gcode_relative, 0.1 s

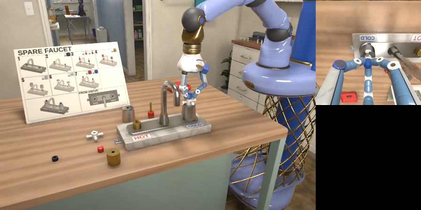R 646 191 974, 0 0 -100, 86 -51 0, 14, tips 0 -16 144, 11 7 144, -13 8 145. Base. Camera 1046 882 1290, -34 -84 -41, -93 38 -1

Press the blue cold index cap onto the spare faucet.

G91 G1 X0.2 Y0.0 Z-1.7 A0.0 B0.0 C0.0 S0.4
